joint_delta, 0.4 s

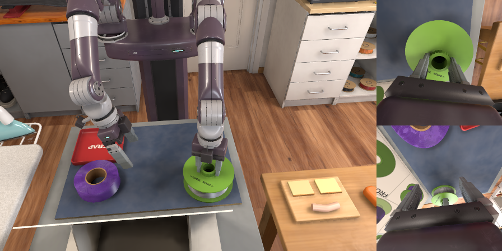R joints -2 52 15 64 24 49 -99, 581 -99 155, 3 31 -95, -100 9 -1, 94. L joints -6 70 10 48 0 52 -14, 606 133 76, 0 0 -100, 35 94 0, 48. Torso joints 745. Base. Camera 1146 38 755, -74 5 -67, 8 100 -2

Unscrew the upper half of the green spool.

R500501499499499501501500 L503497507504503490999491 B500500500
